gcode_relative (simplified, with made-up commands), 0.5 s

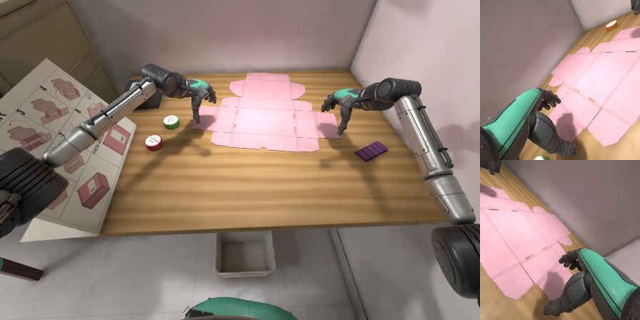R 682 -198 93, 14 5 -99, 91 39 15, 85, tips 15 -3 125, 21 97 126, 4 96 125, -12 97 122, -28 97 106. L 674 218 97, 15 -4 -99, -94 30 -16, 85, tips 15 3 124, 21 -97 125, 4 -97 125, -13 -97 121, -28 -98 106. Base. Head 8 45. Camera 118 12 527, 63 10 -77, 15 -99 -1

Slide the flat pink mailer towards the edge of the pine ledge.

T1 G91 G1 X1.8 Y5.9 Z0.7 A0.4 B-0.2 C-0.9 S84.7
T2 G91 G1 X0.0 Y0.0 Z0.0 A0.0 B0.0 C0.0 S84.8
